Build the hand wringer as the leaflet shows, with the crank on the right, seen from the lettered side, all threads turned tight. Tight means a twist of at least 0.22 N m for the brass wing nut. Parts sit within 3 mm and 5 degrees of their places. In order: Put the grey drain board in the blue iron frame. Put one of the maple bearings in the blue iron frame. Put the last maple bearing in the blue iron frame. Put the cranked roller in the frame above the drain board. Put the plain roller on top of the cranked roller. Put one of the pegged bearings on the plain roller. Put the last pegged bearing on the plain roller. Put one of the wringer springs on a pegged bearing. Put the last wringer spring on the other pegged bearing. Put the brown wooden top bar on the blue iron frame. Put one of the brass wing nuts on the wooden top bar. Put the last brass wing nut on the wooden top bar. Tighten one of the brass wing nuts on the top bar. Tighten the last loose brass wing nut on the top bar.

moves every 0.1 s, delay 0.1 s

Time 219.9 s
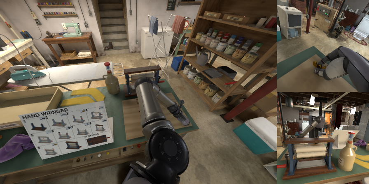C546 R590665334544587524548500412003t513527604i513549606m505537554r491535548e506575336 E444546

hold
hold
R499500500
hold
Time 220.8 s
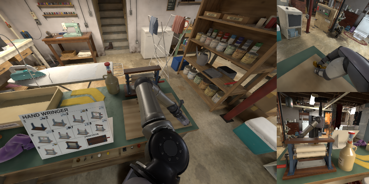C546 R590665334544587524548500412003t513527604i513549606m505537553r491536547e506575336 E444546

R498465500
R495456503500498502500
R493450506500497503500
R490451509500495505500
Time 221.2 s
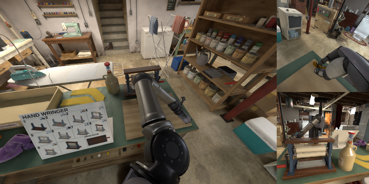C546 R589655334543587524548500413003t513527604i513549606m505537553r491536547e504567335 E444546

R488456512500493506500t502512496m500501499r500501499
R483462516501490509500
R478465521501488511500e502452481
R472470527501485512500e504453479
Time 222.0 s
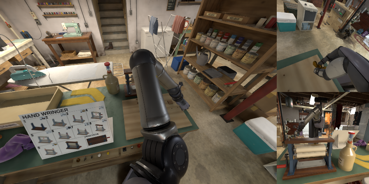C546 R576633348518593532567513427004t513527604i513548606m505538552r491537546e504538324 E444546

R458488538503477512500
R457489538504477511500
R456489538505477511500
R456489538506477510500
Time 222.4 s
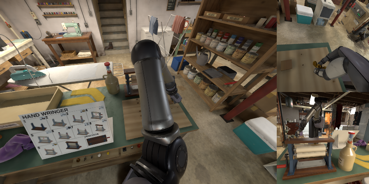C546 R562630360497593537580524445004t513527604i513548606m505538552r491537546e506530319 E444546

R455488538506476509500e515487490
R455487539507476508500
R454486538507476507500
R454486538508476505500
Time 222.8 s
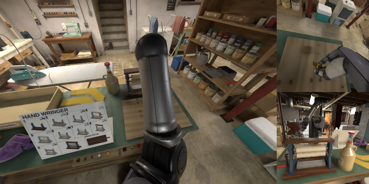C546 R548626372478589539588536469004t513527604i513548606m505538552r491537546e510525316 E444546

R454485538509475504500
R454483538509475503500
R454481537510476502500
R454480536510476500500
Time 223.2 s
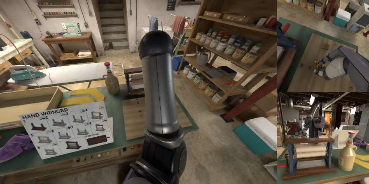C546 R533622384463585538591542496004t513527604i513548606m505538552r491537546e512524314 E444546

R454479535511476499500
R454477534511476498500
R455476533511477497500
R455475532511477496500
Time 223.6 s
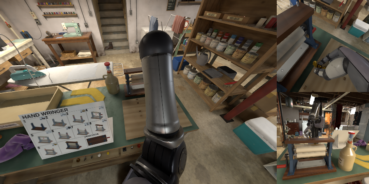C546 R518615396454581536588540524004t513527604i513548606m505538552r491537546e511524314 E444546

R456474531511477494500
R456473530511477493500e496505504
R457472528511478492500e495505504
R457472525511478491500e495505504
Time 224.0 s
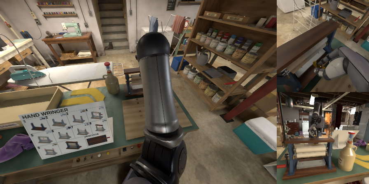C546 R504608406449580533581531550004t513527604i513548606m505538552r491537546e509525315 E444546

R458473522510478490500
R459474519509478490500
R462477516508479490500
R467482512507481491500
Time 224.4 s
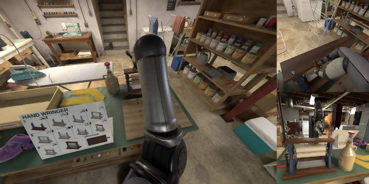C546 R491600413450582529569517571004t513527604i513548606m505538552r491537546e508527317 E444546

R472486508506483492500
R477492504504485493500
R481496502503488494500
R484501500503489495500
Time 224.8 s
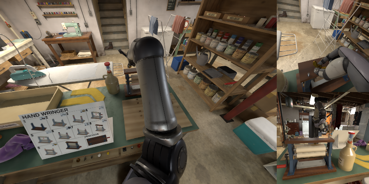C546 R482595417453585525555506583004t513527604i513548606m505538552r491537546e507529318 E444546

R486505500503490496500
R488512499502491497500
R491516499501493498500
R495514499
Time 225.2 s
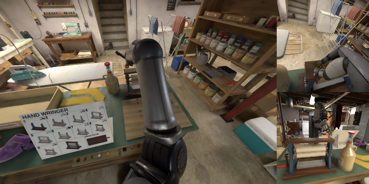C546 R477597417455586522545501589004t513527604i513548606m505538552r491537546e507530319 E444546

hold
R499503498
hold
hold
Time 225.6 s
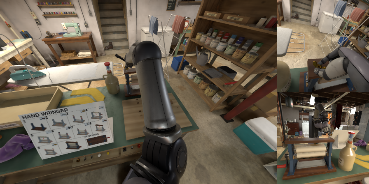C546 R476600417455587521542500591004t513527604i513548606m505538552r491537546e506532320 E444546

hold
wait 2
R501500498501500498500
R501502498
R501504498
